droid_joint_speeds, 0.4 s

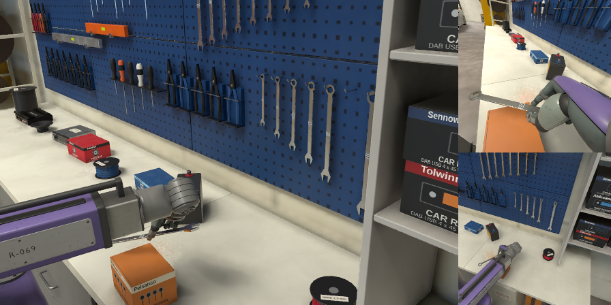R joints -80 92 50 46 -93 -48, -12 513 1060, -32 -36 -87, -76 65 1, 0, tips 15 37 121, 16 62 122, 7 32 70, -8 28 65, -17 31 56. Torso joints 709. Camera 896 107 1646, -75 55 -35, 60 80 -3

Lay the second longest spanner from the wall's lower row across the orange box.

[0.00, -0.01, -0.001, -0.01, -0.01, -0.03, 1.00, 0.000, 0.000, 0.000, 0.000, 0.000, 0.000, 0.000, 0.000, 0.000, 0.000, 0.000, 0.000, 0.000, 0.000, 0.000, 0.000]
